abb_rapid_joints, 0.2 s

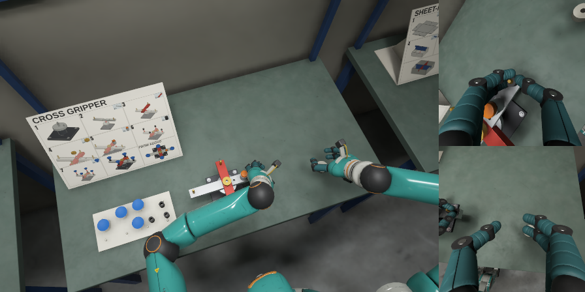R joints 128 98 -123 133 -116 47 -25, 466 -301 171, 62 8 -78, 13 -99 0, 36, tips 0 -27 146, 12 26 146, -12 26 147. L joints 78 19 -57 98 -140 84 -68, 504 -118 104, 52 -31 -80, -79 -52 -32, 4, tips 0 13 145, 12 -2 144, -12 -14 147. Torso joints 476. Base. Camera 198 133 1108, 39 -13 -91, -30 -95 1
T_ROB_R: MoveAbsJ [128.3,97.5,-123.4,133.1,-116.5,46.6,-25.2], vmax, fine, tool0;
T_ROB_R: g_MoveTo 36.4;
T_ROB_R: Set_thumb [0.0,-27.3,145.7];
T_ROB_R: Set_index [11.5,26.3,146.5];
T_ROB_R: Set_middle [-11.5,26.0,146.6];
T_ROB_L: MoveAbsJ [78.3,19.4,-57.1,98.3,-139.5,84.2,-67.9], vmax, fine, tool0;
T_ROB_L: g_MoveTo 4.0;
T_ROB_L: Set_thumb [0.0,13.3,144.8];
T_ROB_L: Set_index [11.5,-2.0,144.3];
T_ROB_L: Set_middle [-11.5,-13.5,147.0];
Set_torso [476.2];
Set_base [0.0,0.0,0.0];

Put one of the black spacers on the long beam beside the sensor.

T_ROB_R: g_MoveTo 36.6;
T_ROB_R: Set_index [11.5,26.0,146.4];
T_ROB_R: Set_middle [-11.5,25.9,146.7];
T_ROB_L: g_MoveTo 0.0;
T_ROB_L: Set_thumb [0.0,12.8,144.9];
T_ROB_L: Set_index [11.5,-2.7,143.9];
T_ROB_L: Set_middle [-11.5,-12.5,146.5];
Set_base [0.1,-0.1,0.0];
